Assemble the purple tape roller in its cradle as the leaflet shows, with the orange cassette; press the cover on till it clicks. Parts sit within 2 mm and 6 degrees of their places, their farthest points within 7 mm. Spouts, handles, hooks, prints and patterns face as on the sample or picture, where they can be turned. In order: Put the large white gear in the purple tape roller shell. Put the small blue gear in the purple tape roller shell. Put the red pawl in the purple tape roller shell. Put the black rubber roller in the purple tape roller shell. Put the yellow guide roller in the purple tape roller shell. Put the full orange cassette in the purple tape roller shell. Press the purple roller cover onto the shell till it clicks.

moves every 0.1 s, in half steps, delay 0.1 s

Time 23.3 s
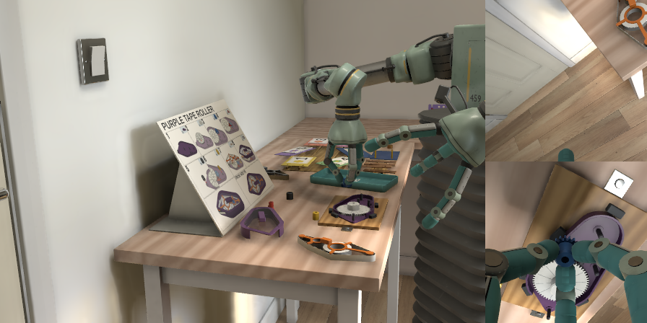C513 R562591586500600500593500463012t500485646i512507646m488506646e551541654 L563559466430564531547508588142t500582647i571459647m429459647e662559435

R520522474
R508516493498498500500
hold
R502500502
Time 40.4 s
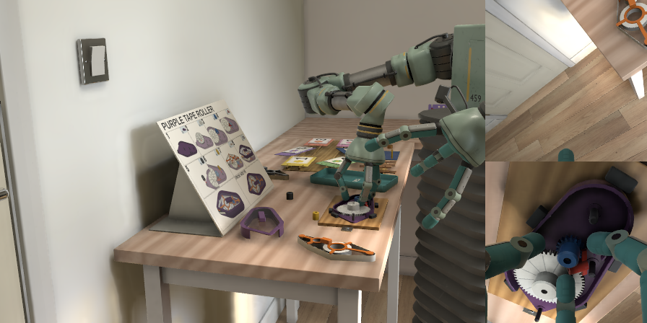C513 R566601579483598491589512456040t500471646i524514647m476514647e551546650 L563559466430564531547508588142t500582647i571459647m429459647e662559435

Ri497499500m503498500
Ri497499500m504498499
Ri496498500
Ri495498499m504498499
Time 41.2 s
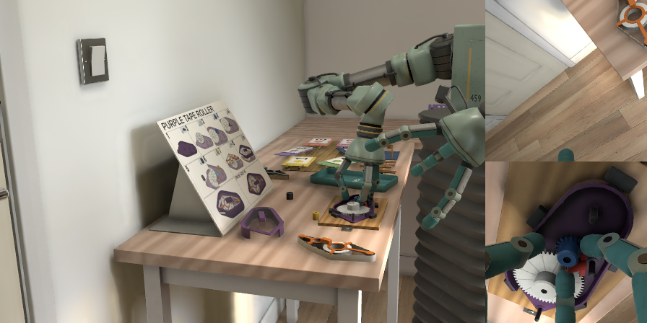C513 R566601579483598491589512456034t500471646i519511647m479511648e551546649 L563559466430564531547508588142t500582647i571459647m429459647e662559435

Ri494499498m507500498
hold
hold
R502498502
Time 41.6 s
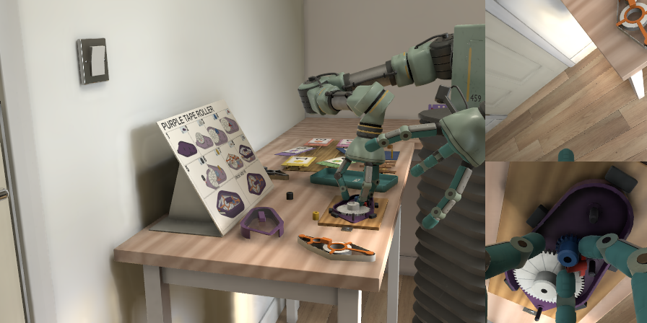C513 R566601579483598491589512456033t500472646i518510647m480512648e551546649 L563559466430564531547508588142t500582647i571459647m429459647e662559435

R502496502
R502490502
R500480502
R493462505502498498500i500501500m502498499
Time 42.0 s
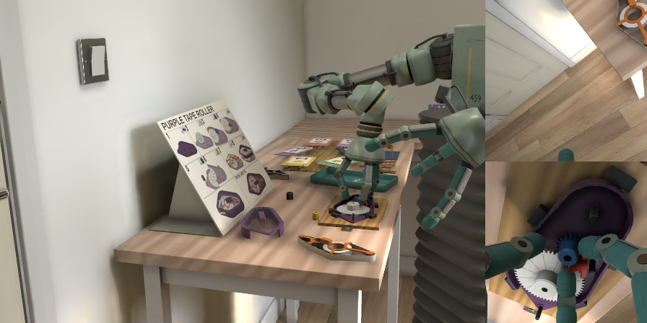C513 R566601579483598491589512456032t500472646i518510646m480512648e551546649 L563559466430564531547508588142t500582647i571459647m429459647e662559435

R480446506502496498500m503497498
R444452513505488495500m504496498
R410470520508480490500i499500500m505497498
R382486524511472486500i498499500
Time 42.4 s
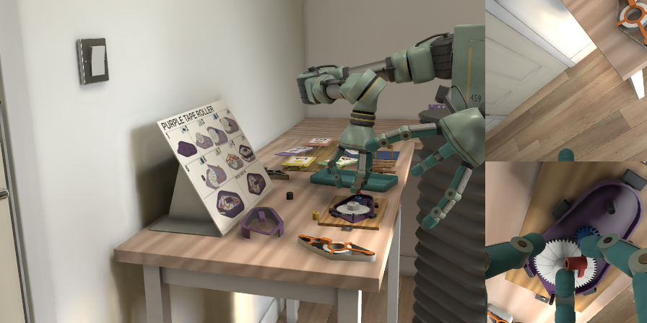C513 R560593580485599493591511460031t500472646i519511647m482509646e550540651 L563559466430564531547508588142t500582647i571459647m429459647e662559435

R374494526510470484500i497498499m504501499
R374502526509468486500
R382512524507470485500
R414532518506476489500
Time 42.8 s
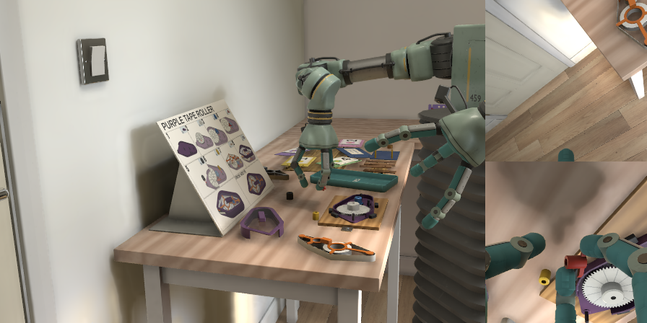C513 R539593584496600498597504478030t500472646i520511647m484509646e550534656 L563559466430564531547508588142t500582647i571459647m429459647e662559435

R451550510504484493500
R482552506
R497540503502496500500
R502520502
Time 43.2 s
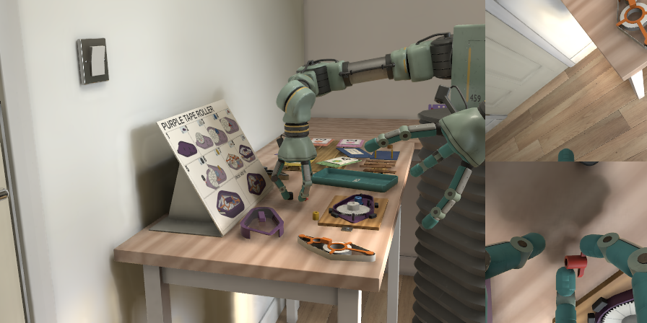C513 R530601586501600500599499487030t500471646i520511647m484509646e550535654 L563559466430564531547508588142t500582647i571459647m429459647e662559435

hold
hold
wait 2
R502502502
R502506502
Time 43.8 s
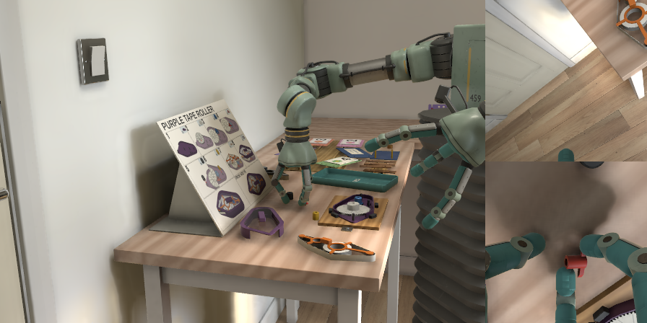C513 R530603586500600500599500487030t500471646i520511647m484509646e550537653 L563559466430564531547508588142t500582647i571459647m429459647e662559435

R500510502
R500508500
R502506500
hold
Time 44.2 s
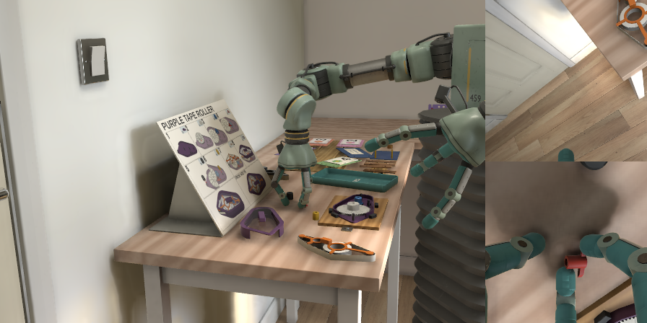C513 R530605586500600500599500487030t500471646i520511647m484509646e550538653 L563559466430564531547508588142t500582647i571459647m429459647e662559435

hold
Ri500501500m497501501
hold
hold
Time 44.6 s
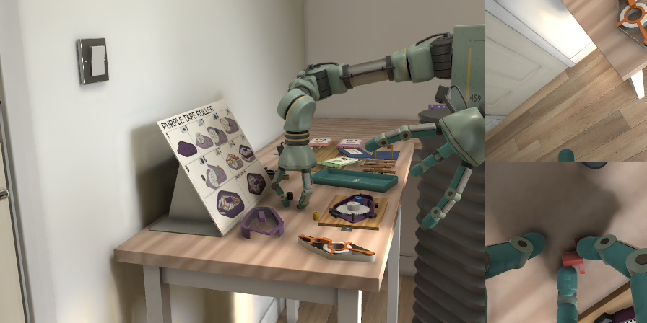C513 R530605586500600500599500487028t500472646i517510646m486510645e550538653 L563559466430564531547508588142t500582647i571459647m429459647e662559435

Ri501500500
hold
Rt500501500i506503500m493503500
hold
R502496502
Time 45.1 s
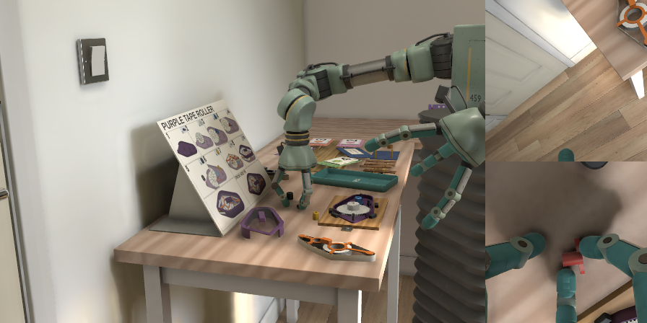C513 R530605586500600500599500487033t500472646i520512646m480511646e550538653 L563559466430564531547508588142t500582647i571459647m429459647e662559435

R502494502
R502492500
R502490500
R502486500500498500500
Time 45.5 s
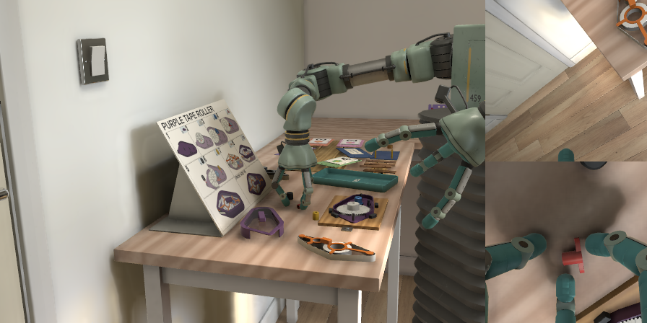C513 R530604586500600500599500487039t500472646i524514646m476513646e550538653 L563559466430564531547508588142t500582647i571459647m429459647e662559435

R502484500500494500500
R500482500500488500500
R500484498500480500500
R500486498500474500500
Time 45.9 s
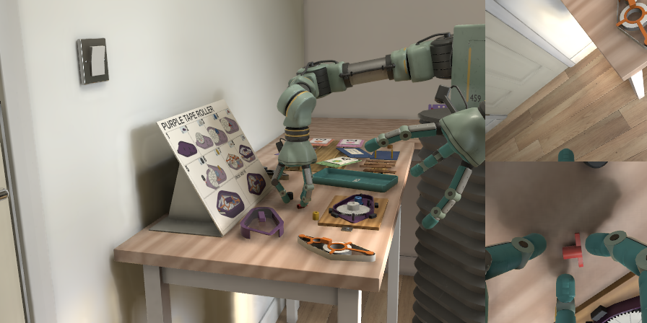C513 R530602586500600500600500492039t500472646i524514646m476513646e550536653 L563559466430564531547508588142t500582647i571459647m429459647e662559435

R501492496500468500500
R501494496500466500500
R499496496498466500500
R500496498498468500500
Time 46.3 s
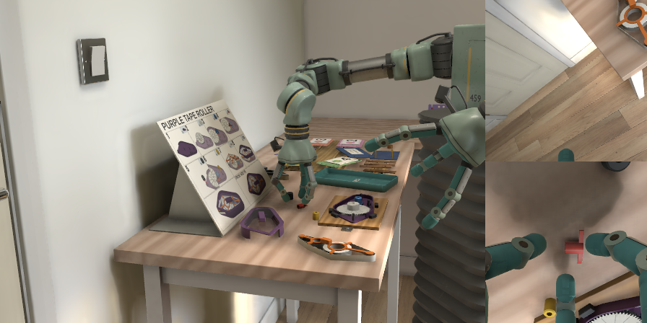C513 R530601585500600500599500511039t500472646i524514646m476513646e549534652 L563559466430564531547508588142t500582647i571459647m429459647e662559435

R500498498500474500500
R500498500500482500500
R500498500500490500500
hold
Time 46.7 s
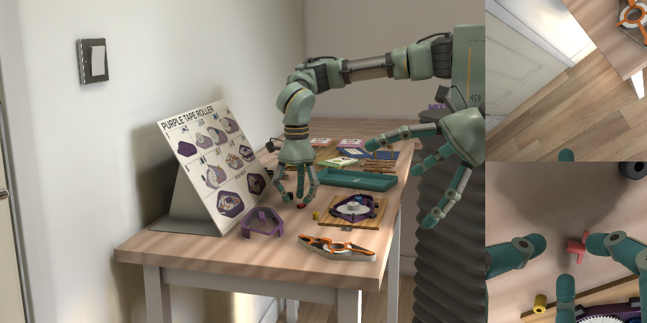C513 R529601584500600500597500525039t500472646i524514646m476513646e549533652 L563559466430564531547508588142t500582647i571459647m429459647e662559435

hold
hold
R502500500500488502500t500504500i496498500m504498500
R500502500500476502500
R500504500500468502500i496498500
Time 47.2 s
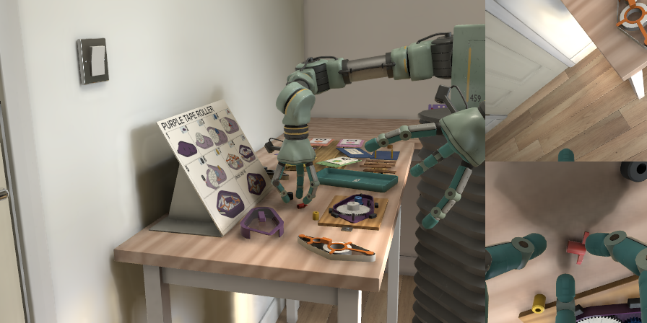C513 R529601584500600500596500528038t500473646i523513646m476513646e549533652 L563559466430564531547508588142t500582647i571459647m429459647e662559435

R500506500500466500500t500504500i496498500m504498500
R500510500500464500500t500501500i499500500m501500500
R500512500500466500500t500503499i495497498m504498498
R502514500500478500500t500502500i499499500m502499500
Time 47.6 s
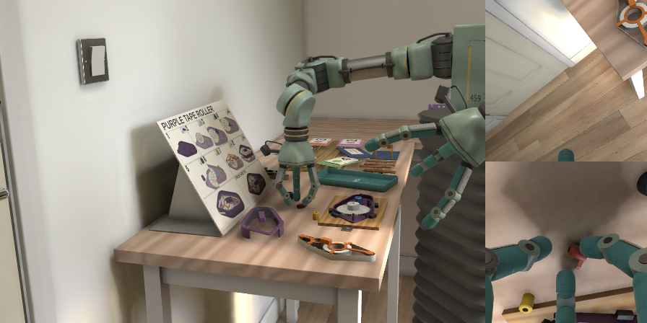C513 R529602584500600500589500546028t500478646i519511647m481511646e548532651 L563559466430564531547508588142t500582647i571459647m429459647e662559435

R502512500t500503499i496497498m504498498
R502510500t500506498i492495496m509495497
R502506502t500500501i501500501m500500501
Rt500501500i498499500m501499500
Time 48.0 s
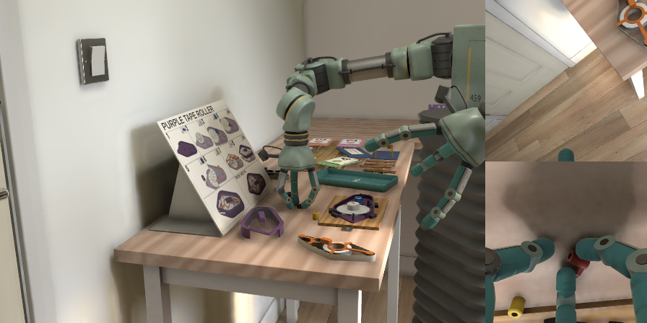C513 R529605584500600500584500555019t500481645i515508645m485509645e548533651 L563559466430564531547508588142t500582647i571459647m429459647e662559435

Rt500496502i505503503m496503503
Rt500498501m497502501
R502498500
hold
